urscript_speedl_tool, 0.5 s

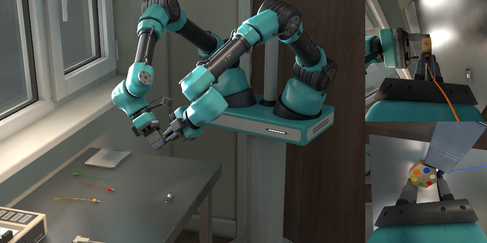R -88 714 1790, 53 77 -35, -17 -31 -93, 44. L -50 676 1762, -63 64 44, 40 75 -53, 8. Camera 1611, -1 34 94, 100 2 0

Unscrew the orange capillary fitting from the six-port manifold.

speedl(in_tool([0.000, 0.000, 0.000, 0.00, 0.00, 0.00]), a=5) # right
rq_move(161) # right
speedl(in_tool([0.010, 0.021, -0.001, 0.00, -0.01, -1.67]), a=5) # left
rq_move(254) # left
